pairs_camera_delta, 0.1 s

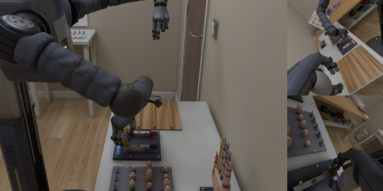R -69 172 1098, 0 89 46, -75 30 -58, 27, tips 15 26 124, 24 68 125, 7 68 125, -10 40 66, -22 39 59. L 61 -283 1370, -1 89 45, 6 -45 89, 30, tips 15 -24 124, 24 -69 125, 7 -69 125, -10 -40 66, -21 -39 60. Camera 699, 0 -89 -45

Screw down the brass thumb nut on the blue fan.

R: position x=+0 y=+0 z=+0 rotation rx=-0.4 ry=-24.1 rz=-12.1 grip=-1 thumb thumb_x=+0 thumb_y=+0 thumb_z=+0 index index_x=+0 index_y=+0 index_z=+0 middle middle_x=+0 middle_y=-1 middle_z=+0 ring ring_x=+0 ring_y=+0 ring_z=+0 little little_x=+1 little_y=-1 little_z=+0 | L: position x=+0 y=+0 z=+0 grip=-1 thumb thumb_x=+0 thumb_y=+0 thumb_z=+0 index index_x=+0 index_y=+0 index_z=+0 middle middle_x=+0 middle_y=+0 middle_z=+0 ring ring_x=+0 ring_y=+0 ring_z=+0 little little_x=+0 little_y=+0 little_z=+0
